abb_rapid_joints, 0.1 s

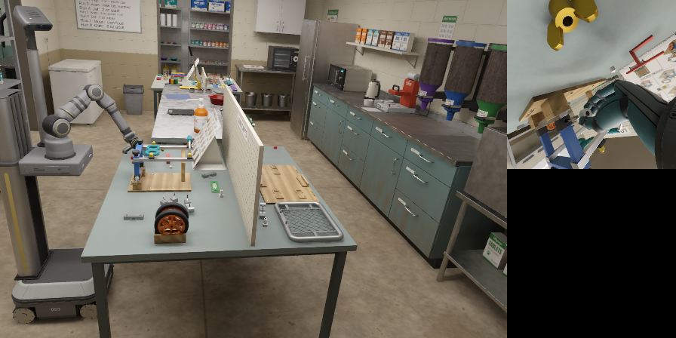R joints -47 49 -18 107 -77 65 42, 476 10 74, 1 -100 0, 91 1 -42, 12, tips 12 24 104, 17 50 105, 4 49 105. Torso joints 581. Base. Camera 714 -1930 831, 18 91 -38, 98 -16 8
MoveAbsJ [-47.1,48.7,-17.7,107.5,-76.9,65.0,41.7], vmax, fine, tool0;
g_MoveTo 12.3;
Set_thumb [12.3,24.3,104.3];
Set_index [17.4,49.6,105.0];
Set_middle [3.8,48.7,105.2];
Set_torso [581.4];
Set_base [0.0,0.0,0.0];

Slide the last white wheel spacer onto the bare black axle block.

MoveAbsJ [-46.9,48.8,-17.9,107.5,-77.2,64.7,41.7], vmax, fine, tool0;
g_MoveTo 0.0;
Set_thumb [12.4,32.3,102.4];
Set_index [17.6,44.1,103.4];
Set_middle [3.9,45.1,103.6];
